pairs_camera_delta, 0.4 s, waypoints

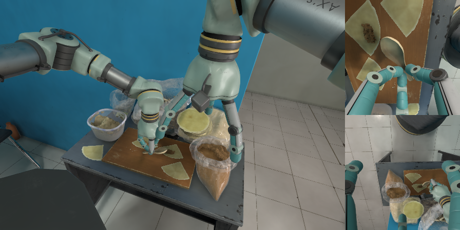R 57 30 367, -7 81 58, -64 -48 60, 142, tips 0 -82 147, 71 41 147, -71 41 147. L -88 132 715, -7 81 58, 22 58 -79, 4, tips 0 14 146, 5 -4 146, -7 -5 147. Camera 616, 7 -81 -58

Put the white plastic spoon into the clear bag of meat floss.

R: position x=+0 y=+0 z=+0 rotation rx=+0.1 ry=+0.0 rz=+0.0 | L: position x=+16 y=-5 z=-11 rotation rx=+1.5 ry=-15.5 rz=-11.2 grip=-4 thumb thumb_x=+0 thumb_y=-7 thumb_z=-3 index index_x=-10 index_y=+7 index_z=-7 middle middle_x=+9 middle_y=+6 middle_z=-6
